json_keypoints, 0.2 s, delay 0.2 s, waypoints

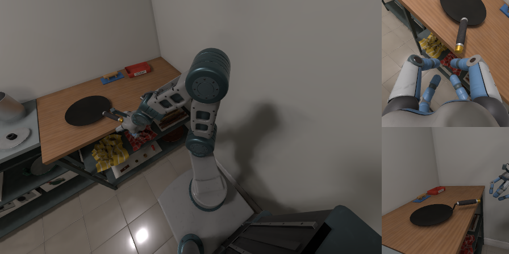R 527 166 91, 58 35 -73, 19 -93 -30, 40, tips 0 -30 157, 29 0 157, 0 30 158, -29 0 158. Base. Camera 1 123 659, 49 -32 -81, -55 -83 0
{"arm": {"points": [457.1, 123.8, 178.9, 520.9, 194.5, 99.8, 532.3, 138.0, 81.6], "thumb": [0.0, -29.9, 157.4], "index": [29.4, 0.0, 157.2], "middle": [0.0, 29.6, 157.5], "ring": [-29.2, 0.0, 157.5]}, "base": [0.0, 0.0, 0.000]}

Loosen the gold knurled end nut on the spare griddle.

{"arm": {"points": [467.2, 112.6, 129.3, 547.8, 196.2, 86.1, 569.1, 142.1, 65.3], "thumb": [0.0, -30.4, 157.7], "index": [30.9, 0.0, 157.5], "middle": [0.0, 30.2, 157.3], "ring": [-30.9, 0.0, 157.4]}, "base": [-0.5, 0.0, 0.001]}
